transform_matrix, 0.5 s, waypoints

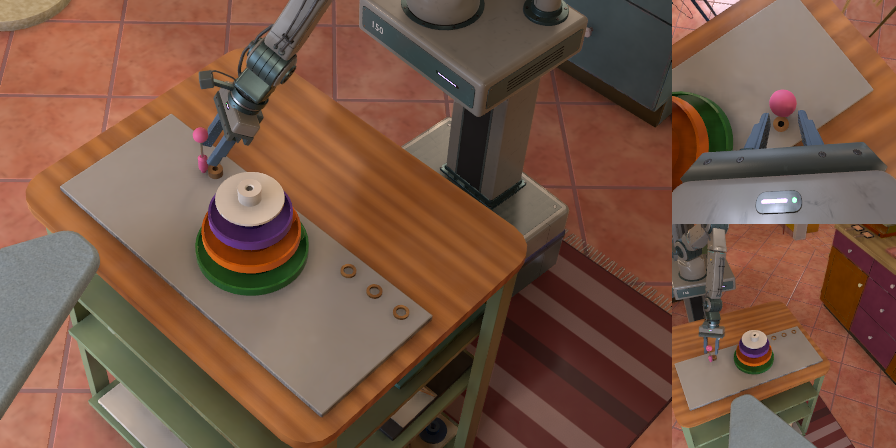R 628 -46 70, 48 -21 -85, -42 -91 -1, 40. Camera 1401 1136 1577, -43 -47 -77, -76 65 3
matrix: 0.774 -0.416 0.477 0.628 -0.358 -0.909 -0.211 -0.046 0.522 -0.007 -0.853 0.070; gripper: 0.040

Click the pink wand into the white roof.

matrix: 0.769 -0.416 0.485 0.640 -0.360 -0.909 -0.210 -0.053 0.529 -0.013 -0.849 0.048
